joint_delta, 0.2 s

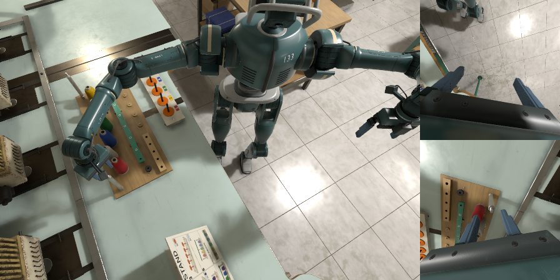R joints 94 69 -95 57 -88 91 -71, 469 -590 230, -1 1 -100, 86 -51 -1, 47. L joints 122 75 -95 112 108 -111 40, 363 359 385, 0 0 -100, 0 100 0, 110. Torso joints 474. Base. Camera 755 -216 1068, -46 2 -89, -2 100 3

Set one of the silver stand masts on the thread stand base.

R495493500491498490505497 L500500500500500500500500 B500500500
